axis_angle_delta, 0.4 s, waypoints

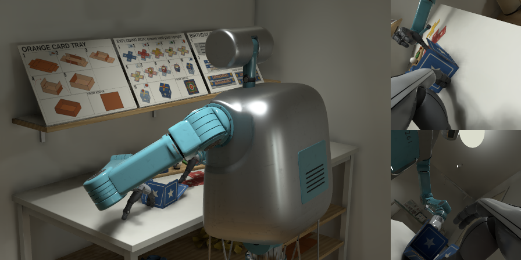R 461 -153 84, -6 86 -51, -3 51 86, 71, tips 15 4 124, 21 90 125, 4 89 125. L 448 83 4, 18 4 -98, -8 100 3, 96, tips 15 28 114, 21 -121 114, 3 -121 115. Base. Camera -783 1458 740, 57 -79 -24, -81 -59 1

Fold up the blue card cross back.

right position: -0.2 3.1 2.5; rotation: -1.00 0.00 0.01 9.2; gripper: 7.0; thumb: 0.0 0.1 0.1; index: 0.0 0.0 0.0; middle: 0.0 0.0 0.0
left position: -0.1 0.0 -0.4; rotation: 0.95 0.31 -0.09 1.3; thumb: 0.0 0.0 0.0; index: 0.0 0.0 0.1; middle: 0.1 -0.1 0.0
base: 0.0 0.0 0.0
